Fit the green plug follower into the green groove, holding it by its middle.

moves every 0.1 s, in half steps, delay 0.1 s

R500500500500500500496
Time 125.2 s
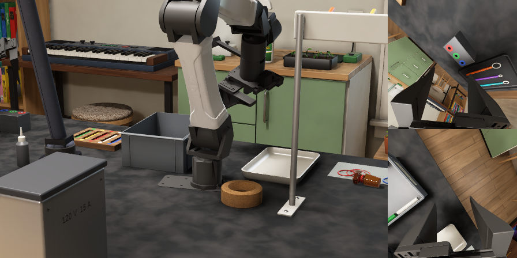C516 R527594637500592540569471567075 L377591671522589540406531483075

R496496497499494498500
R489490492497484495496
R482486482494470489500
R474480471492456484496
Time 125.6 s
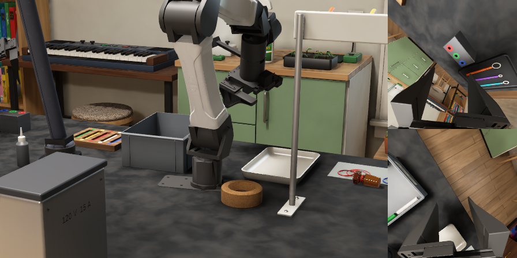C516 R527594637499592539567471568067 L377591671522589540406531483075

R468476465489446479500
R465476462488438477496
R462480457487434475500
R462484452485434476496
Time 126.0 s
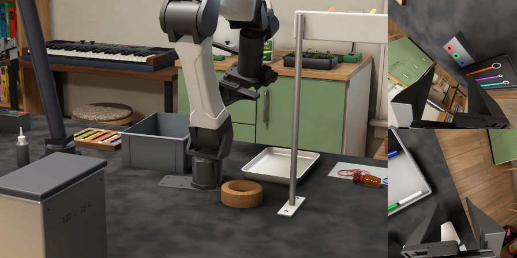C516 R524592634498593536555471579059 L377591671522589540406531483075

R463486450485434476500
R461486450485434476496
R462486452485434476500
R462488452485434476496
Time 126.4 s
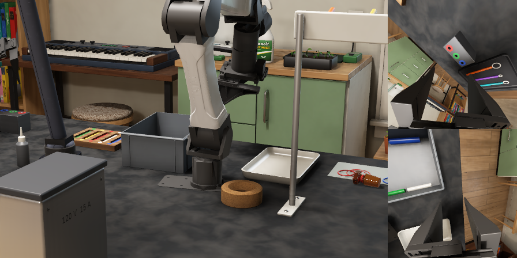C516 R519592629497595530530472591051 L377591671522589540406531483075

R464488453487434475500
R467488454487434475496
R467488454487436475500
R470488455487436475496
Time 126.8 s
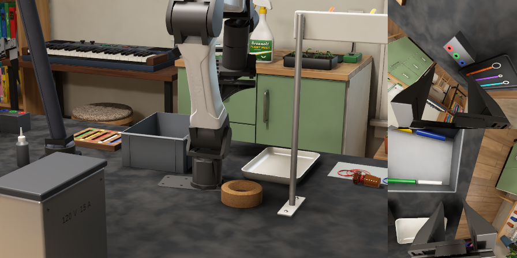C516 R512591624497597522499477597043 L377591671522589540406531483075

R473488456487436475500
R475490457488438477496
R476490458488438477500
R476492458490438476496
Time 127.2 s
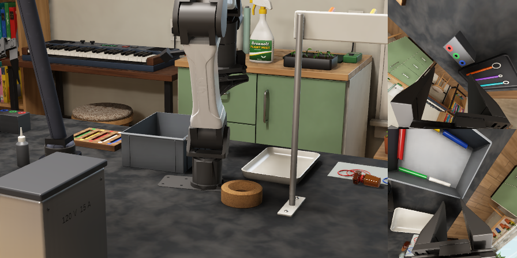C516 R508591619500599516471484595035 L377591671522589540406531483075

R474496459488438477500
R473500460485438476496
R472500463484438477500
R472500463484438477497
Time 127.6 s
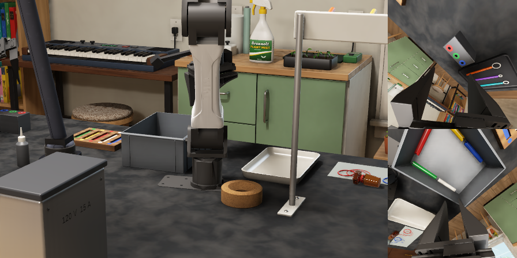C516 R503592614504599511446493584027 L377591671522589540406531483075

R474506459482440478500
R477514451479440477497
R480518448479442477500
R479518450479442477500
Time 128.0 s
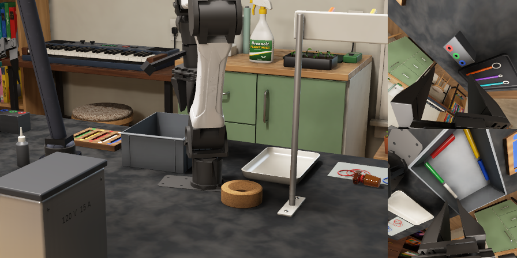C516 R498593609510599507426502567021 L377591671522589540406531483075

R480520452480446479500
R482520457480450479500
R488518463484458481500
R493516470487466484500
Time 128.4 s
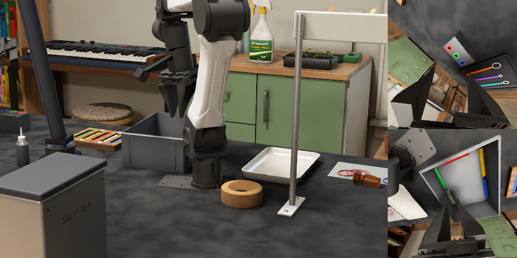C516 R493594604515599504413512547021 L377591671522589540406531483075

R498514474488474486500
R500512478490480489500
R502510483491484491500
R504508487
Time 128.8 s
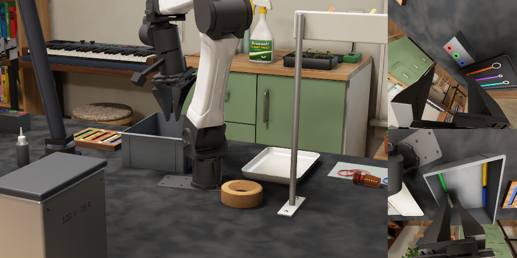C516 R491595602518598503408516537021 L377591671522589540406531483075

hold
hold
R507508492
R509518495498498492500
R512532498499500489500
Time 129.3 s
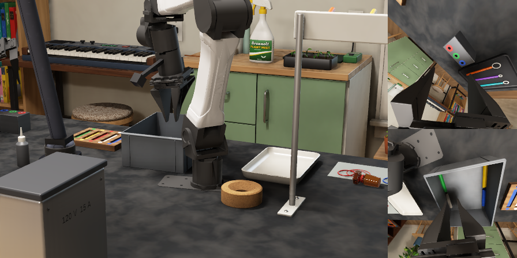C516 R491596601519598503408517535021 L377591671522589540406531483075

R521550493498500483500
R529566492495500478500
R533574490493498474500
R533576490493498474500
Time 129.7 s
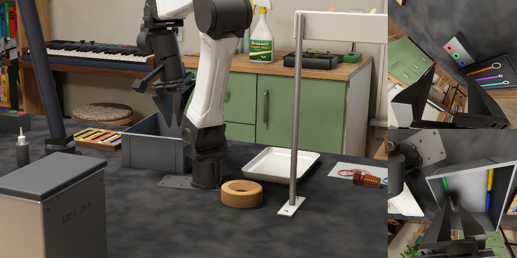C516 R493599600523597501408521534021 L377591671522589540406531483075

R529574492495498478500
R524568494497498481500
R519564497
R518560500500498491500
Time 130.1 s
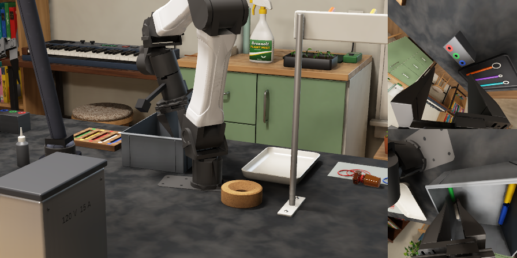C516 R497609597532595496411532532021 L377591671522589540406531483075

R514554502
R512546501503500496500
R512540501
R509534500501500497500
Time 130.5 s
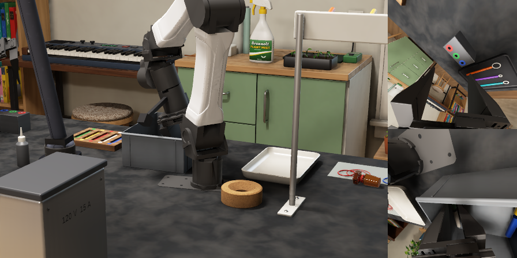C516 R499615596535594495412535531021 L377591671522589540406531483075

R511528499498500496500
R510522497
hold
hold
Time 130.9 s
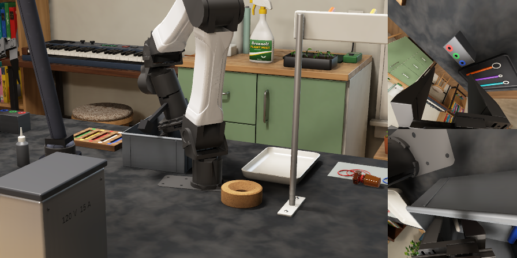C516 R499618596535594495412534532021 L377591671522589540406531483075

hold
hold
hold
R512514496497498495489
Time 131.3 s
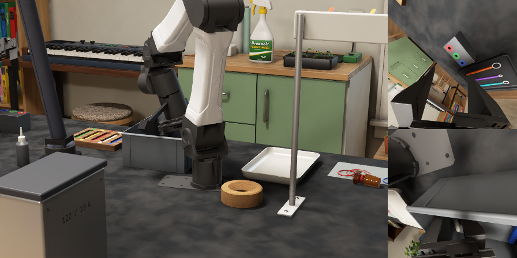C516 R499618596535594495412534532021 L377591671522589540406531483075

hold
hold
R511512494497500495497
hold
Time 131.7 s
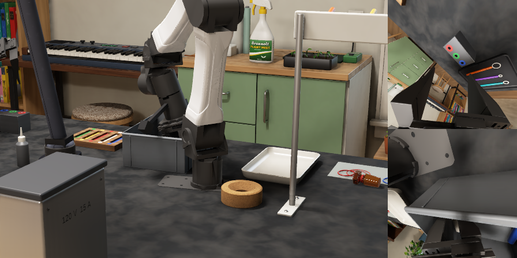C516 R499618596535594495412534531012 L377591671522589540406531483075

hold
R505496504501500497500
R500478509504500500500
R492458502501500502500
R482438496498500505500
R464410505499498512500
R447390516501498520500
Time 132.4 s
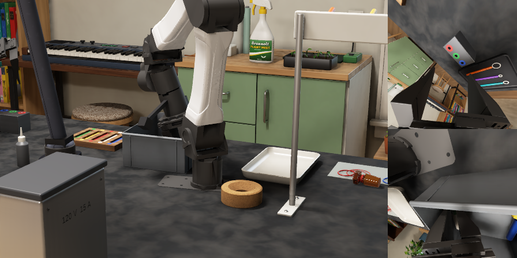C516 R498615597535594496411534531012 L377591671522589540406531483075

R440386527499500525500
R438388541500504527500
R449406545502504526500
R461430543503504519500
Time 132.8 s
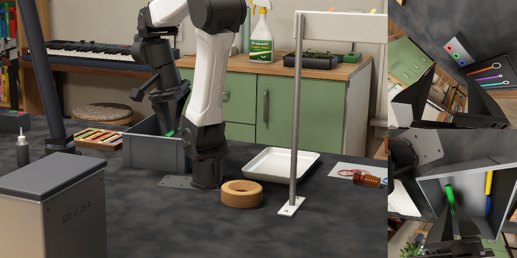C516 R491601603525597500408523532012 L377591671522589540406531483075

R479458529499502512500
R489478514
hold
R498492501
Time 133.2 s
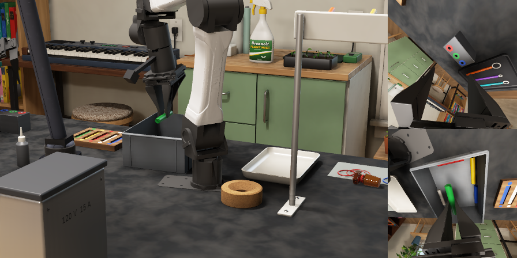C516 R487595607519598502408517534012 L377591671522589540406531483075

R495494503
R480496517503502505500
R458496537508504507500
R428496562511506508500
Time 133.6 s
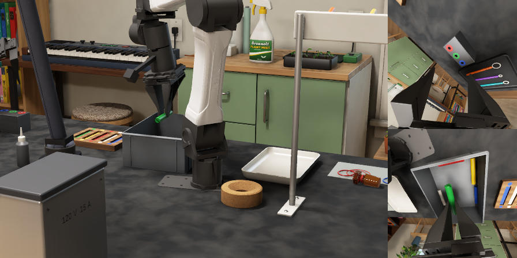C516 R487595607519598501407517534012 L377591671522589540406531483075

R399496584512508510500
R377498597510508511500
R366502603507510510500
R363508605506510511500
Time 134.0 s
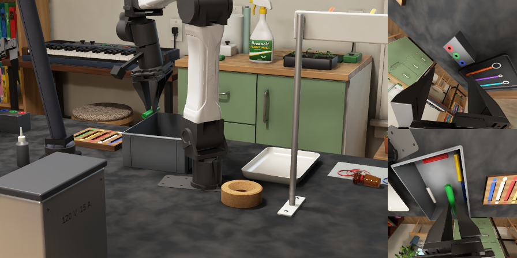C516 R476594616517598504407515535012 L377591671522589540406531483075

R359516607506510511500
R359528607508510512500
R359540607512508514500
R363554600512508514500
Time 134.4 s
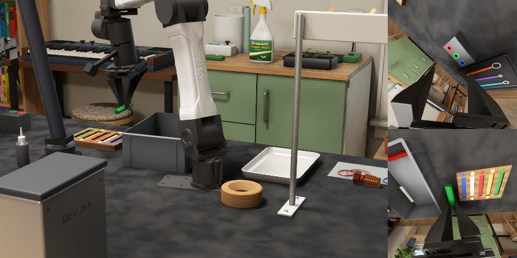C516 R459595631514599507408510538012 L377591671522589540406531483075

R366566594511506512500
R379572588508506512500
R395572575
R417564557501504506500
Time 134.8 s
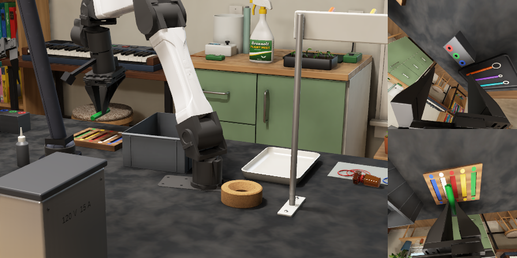C516 R445602641511599510408506539012 L377591671522589540406531483075

R439552538499504503500
R455538526
R464526514
R474518507
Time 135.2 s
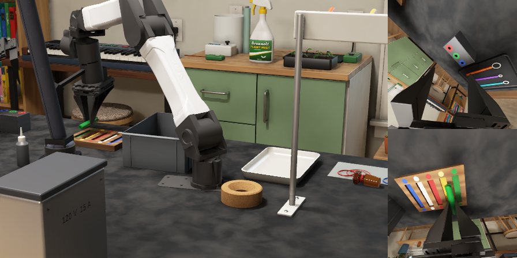C516 R436610649509599512409504541012 L377591671522589540406531483075

hold
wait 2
R487500500503502505500
R481494503507502510500
R479498504508502512500
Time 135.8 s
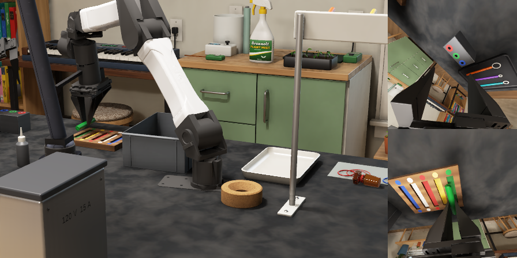C516 R434611650509599512409503541012 L377591671522589540406531483075

R478506500
R478506493
R478504491503500510500
R479518486498500505500
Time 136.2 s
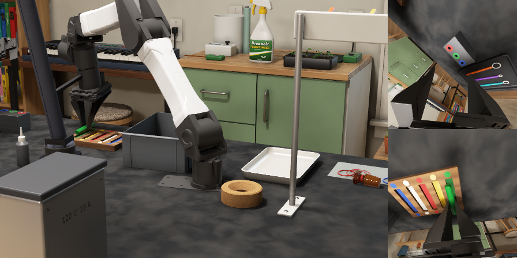C516 R434614651508599512409502542012 L377591671522589540406531483075

R483536484493500504500
R486538482489502501500
R491538482
hold
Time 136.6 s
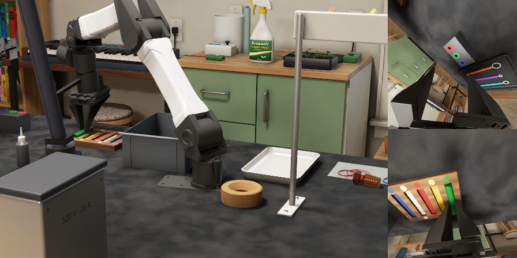C516 R432616650507599512409501541012 L377591671522589540406531483075

R492534484
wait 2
R494534485492500497508
hold
R494534485
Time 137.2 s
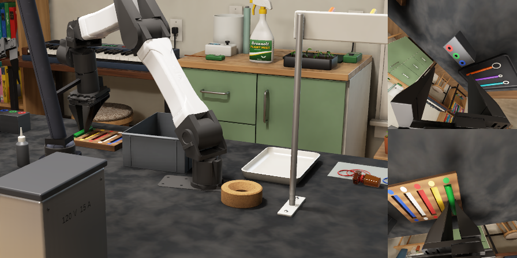C516 R432616649506599511409501542013 L377591671522589540406531483075

R496534484492500497500
R498526488494498497500
R501514497497496495500
R499484503503496496507
R494444505510496502500
R493416508517496511507
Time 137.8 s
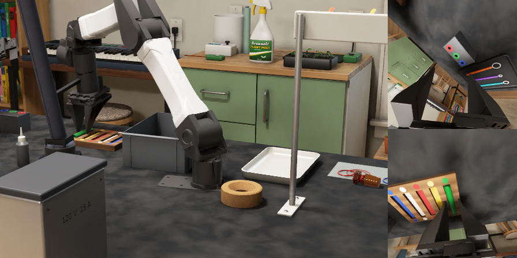C516 R432616650506599512409501542027 L377591671522589540406531483075

R494402514529498526500
R497392511539500536507
R503386505547500543500
R503394501549498547500
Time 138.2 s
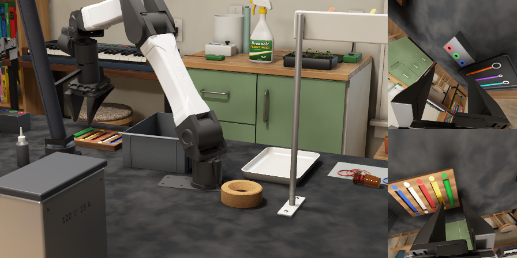C516 R432609650502599517409494542040 L377591671522589540406531483075

R499408503551498546500
R502430499543498539500
R510452493
R512468492519498519500
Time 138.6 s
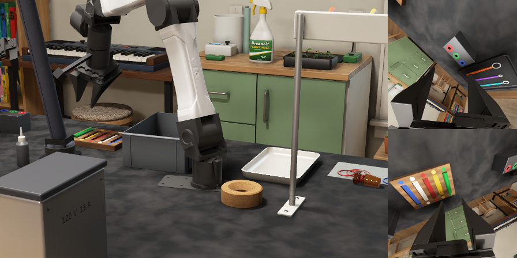C516 R435596647485592536413470539040 L377591671522589540406531483075

R509478495
hold
R502490504505498506500
hold
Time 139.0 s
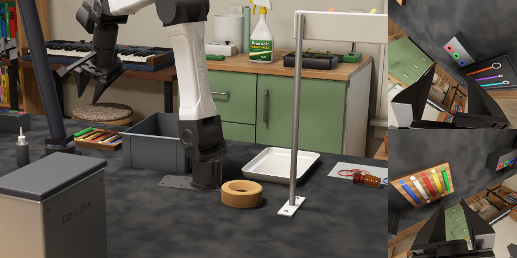C516 R436594646480589541414464537040 L377591671522589540406531483075

hold
hold
R503488501
hold
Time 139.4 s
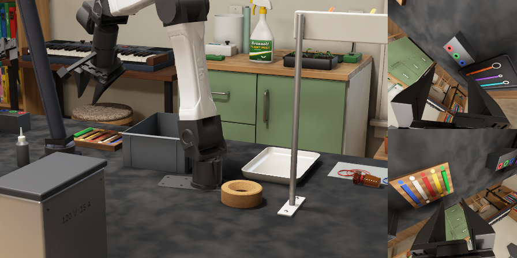C516 R436595646480589541414464537040 L377591671522589540406531483075

hold
hold
hold
hold
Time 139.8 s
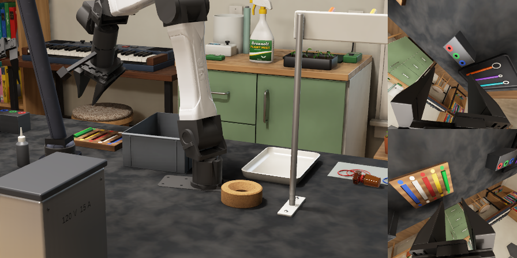C516 R436595646480589541414464537040 L377591671522589540406531483075

done
